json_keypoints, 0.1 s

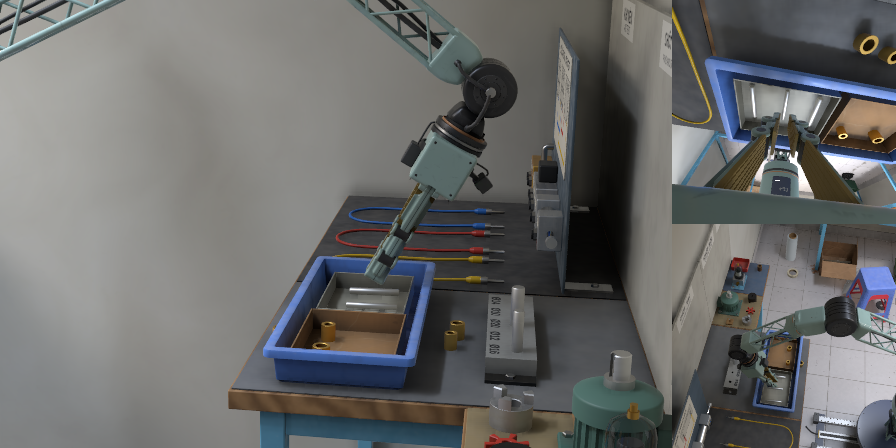R 839 70 82, -48 -1 -88, 1 -100 0, 17. Camera 974 -1686 609, -11 96 -25, 99 12 1
{"arm": {"points": [896.2, 71.0, 187.1, 838.5, 88.5, 81.7, 839.0, 51.5, 81.8]}}

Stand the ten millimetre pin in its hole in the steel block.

{"arm": {"points": [897.2, 70.6, 179.9, 837.5, 88.3, 75.6, 837.9, 51.4, 75.6]}}
